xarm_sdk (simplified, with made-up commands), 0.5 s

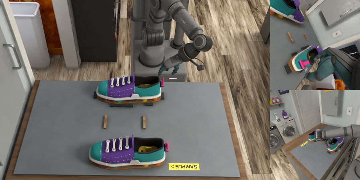R 389 42 1014, -19 -16 -97, 23 -97 12, 32, tips 13 8 104, 13 70 105, 5 36 62. Base. Camera 1362 -111 1997, -67 1 -75, 1 100 1
arm.set_servo_cartesian([389.0, 42.2, 1013.6, 173.0, 12.6, 12.0])
arm.set_gripper_position(339)
arm.move_thumb(12.8, 8.4, 104.5)
arm.move_index(12.6, 70.1, 105.5)
arm.move_middle(4.8, 36.2, 62.3)
base.move(0.0, 0.0, 0.0)

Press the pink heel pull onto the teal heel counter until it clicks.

arm.set_servo_cartesian([378.8, 59.0, 1009.6, 185.8, 38.7, 54.3])
arm.set_gripper_position(348)
arm.move_thumb(12.9, 7.7, 104.5)
arm.move_index(13.0, 70.3, 105.3)
arm.move_middle(4.7, 36.2, 62.6)
base.move(0.0, 0.2, 0.0)
